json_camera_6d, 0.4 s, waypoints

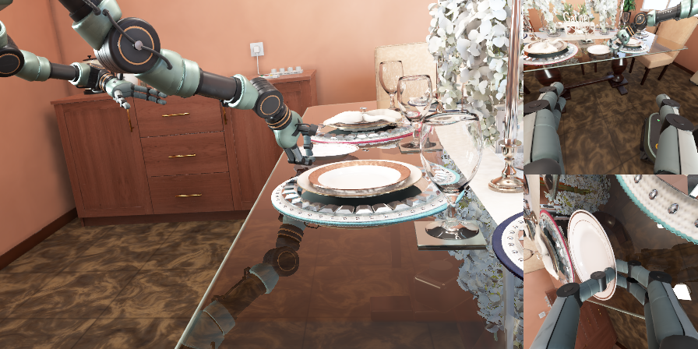R 118 -52 1269, 49 49 72, -35 87 -36, 0, tips 0 -2 142, 12 11 145, -12 11 145. L -357 -222 1550, 80 42 -44, -57 26 -78, 126, tips 0 75 145, 12 -74 147, -12 -74 147. Camera 1086, -11 -96 -26
{"right": {"position": [0.118, -0.052, 1.269], "rotation": [0.799, 0.073, -0.597, -0.345, 0.868, -0.356], "gripper": 0.000, "thumb": [0.000, -0.002, 0.142], "index": [0.012, 0.011, 0.145], "middle": [-0.012, 0.011, 0.145]}, "left": {"position": [-0.357, -0.222, 1.550], "rotation": [0.212, -0.871, -0.443, -0.566, 0.259, -0.782], "gripper": 0.126, "thumb": [0.000, 0.075, 0.145], "index": [0.012, -0.074, 0.147], "middle": [-0.012, -0.074, 0.147]}}

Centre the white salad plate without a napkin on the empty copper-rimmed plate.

{"right": {"position": [0.114, -0.071, 1.263], "rotation": [0.799, 0.071, -0.597, -0.233, 0.952, -0.199], "gripper": 0.000, "thumb": [0.000, 0.014, 0.132], "index": [0.012, -0.002, 0.139], "middle": [-0.012, -0.005, 0.138]}, "left": {"position": [-0.357, -0.222, 1.550], "rotation": [0.212, -0.871, -0.444, -0.566, 0.261, -0.782], "gripper": 0.126, "thumb": [0.000, 0.075, 0.145], "index": [0.012, -0.074, 0.147], "middle": [-0.012, -0.074, 0.147]}}
